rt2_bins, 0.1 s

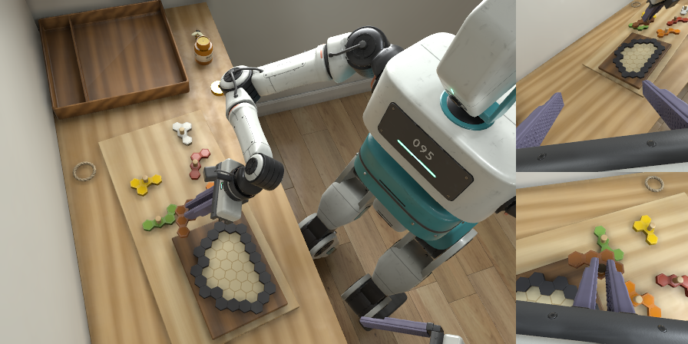R 502 -259 103, 44 -38 -81, -64 -77 0, 13. L 449 207 239, 45 -66 -60, -84 -54 -4, 128. Base. Camera 714 142 1083, -36 -35 -87, -79 60 8

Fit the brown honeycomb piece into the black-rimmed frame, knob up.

0 127 137 127 128 128 115 255 128 128 128 128 128 128 0 128 128 128
